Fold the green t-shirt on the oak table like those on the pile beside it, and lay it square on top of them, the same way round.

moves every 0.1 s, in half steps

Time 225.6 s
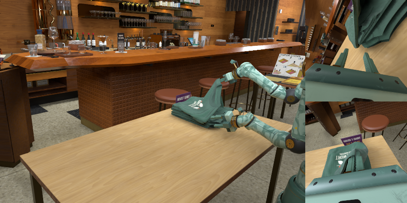C516 R611580651441552562572499570002e700583587 L590623582434529569544590504046e651603477

R502470507495502496500
R502468507
R501468506497500497500
R501468506497500497500
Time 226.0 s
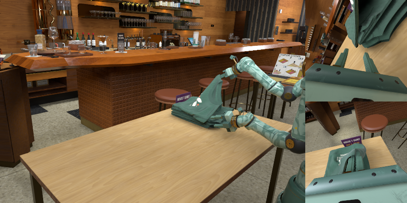C516 R611574653442555560572500569002e696580588 L590623582434529569544590504046e651603477

R501472506495500496500
R502478504
R500484503498500499500
R502488501
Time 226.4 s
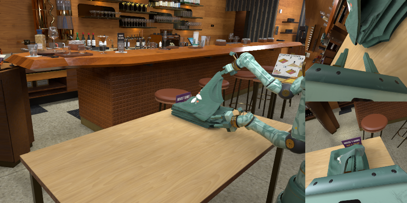C516 R611569654443557559572500570002e693577589 L590623582434529569544590504046e651603477

hold
hold
hold
hold
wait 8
